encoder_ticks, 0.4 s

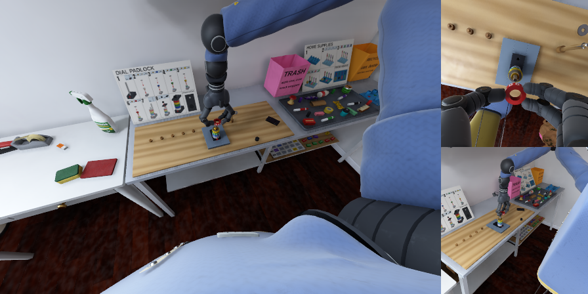R joints 118 31 -118 121 -67 14 -108, 646 -114 145, 0 1 -100, 25 -97 -1, 28, tips 0 -27 158, 15 24 160, -15 24 160. Torso joints 629. Base. Camera 129 -21 637, 60 -13 -79, -21 -98 0
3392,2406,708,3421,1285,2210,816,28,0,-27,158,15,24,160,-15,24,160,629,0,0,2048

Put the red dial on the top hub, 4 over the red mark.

3366,2395,701,3395,1293,2193,816,14,0,-24,157,15,21,158,-15,21,159,629,0,0,2048
